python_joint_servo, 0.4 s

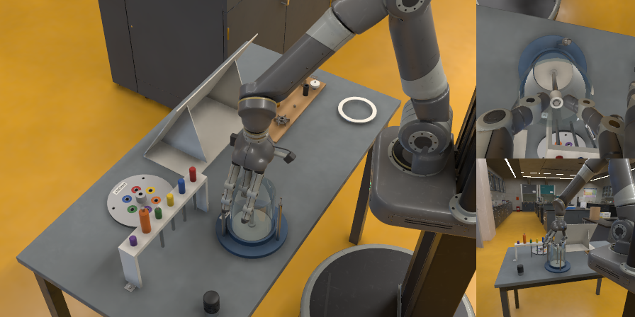R joints 6 13 24 125 -17 48 -67, 461 129 187, 1 4 -100, 26 97 5, 17, tips 0 -20 176, 30 108 170, 0 20 178, -30 95 176. Torso joints 750. Base. Camera 291 1197 1431, 13 -67 -73, -98 -19 0
arm.servo_j([0.098, 0.228, 0.417, 2.188, -0.300, 0.840, -1.162])
arm.gripper.move(0.017)
arm.move_thumb(0.000, -0.020, 0.176)
arm.move_index(0.030, 0.108, 0.170)
arm.move_middle(0.000, 0.020, 0.178)
arm.move_ring(-0.030, 0.095, 0.176)
torso.move(0.750)
base.move(0.000, 0.000, 0.000)

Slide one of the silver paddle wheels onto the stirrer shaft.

arm.gripper.move(0.029)
arm.move_thumb(0.000, -0.027, 0.176)
arm.move_index(0.030, 0.115, 0.165)
arm.move_middle(0.000, 0.025, 0.178)
arm.move_ring(-0.030, 0.114, 0.165)
